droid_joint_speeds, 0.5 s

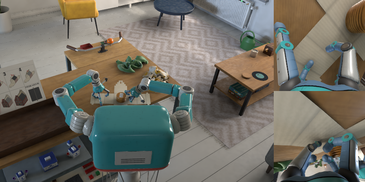R joints 76 38 -71 92 70 -54 -10, 552 -26 14, 33 45 -83, 5 87 49, 7, tips 0 -1 124, 20 0 91, 0 19 91, -20 0 91. L joints 72 45 -60 78 -89 80 -49, 553 175 11, -1 -30 -95, -4 -95 30, 47, tips 0 29 111, 95 0 110, 0 -31 111, -95 0 110. Torso joints 340. Base. Camera -973 120 1348, 76 -10 -64, -8 -100 6

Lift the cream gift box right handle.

[-0.03, 0.30, 0.09, 0.25, 0.13, -0.05, -0.08, 0.94, 0.000, 0.016, -0.007, 0.000, 0.000, 0.000, 0.000, 0.000, 0.000, 0.000, 0.000, 0.000, 0.10, 0.09, 0.03, 0.06, 0.05, 0.14, 0.04, 0.64, 0.000, 0.000, 0.000, 0.000, 0.000, 0.000, 0.000, 0.017, -0.004, 0.000, 0.000, 0.000, 0.001, 0.000, 0.000, 0.000]
